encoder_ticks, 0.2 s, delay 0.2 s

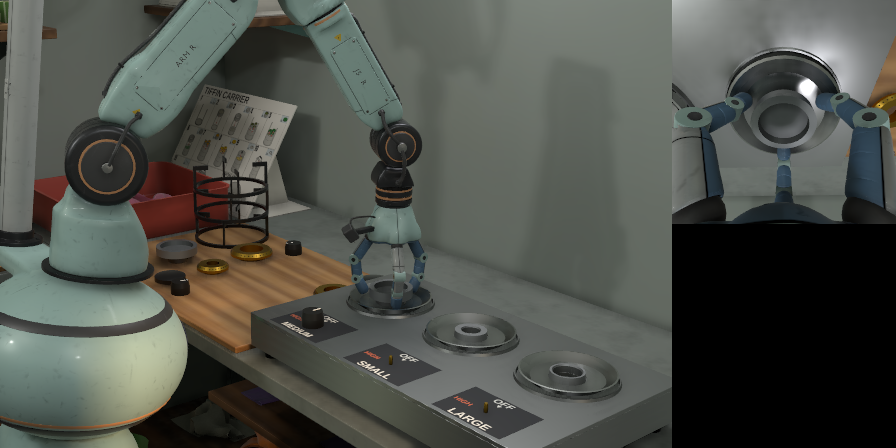R joints 23 28 115 6 31 -88, 387 -176 96, -1 0 -100, 51 86 0, 80, tips 0 -48 146, 41 25 146, -41 24 146. Torso joints 276. Base. Camera -638 -1339 673, 59 75 -29, 79 -61 1
2314,2361,3359,2117,2397,1047,80,0,-48,146,41,25,146,-41,24,146,276,0,0,2048

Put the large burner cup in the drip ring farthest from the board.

2313,2349,3359,2114,2409,1051,84,0,-51,146,44,25,146,-44,25,146,276,0,0,2048
